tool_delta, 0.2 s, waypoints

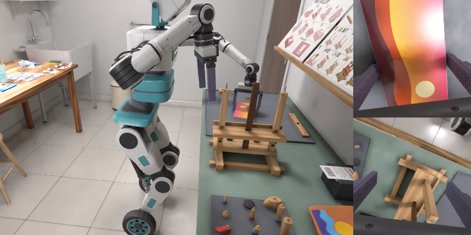R 118 301 846, 14 99 2, -14 0 99, 128. L 439 610 1380, 0 100 0, -95 0 31, 128. Base. Camera 1379, 1 44 90, 100 -3 0

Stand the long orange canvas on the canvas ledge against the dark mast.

L500500499500500500487
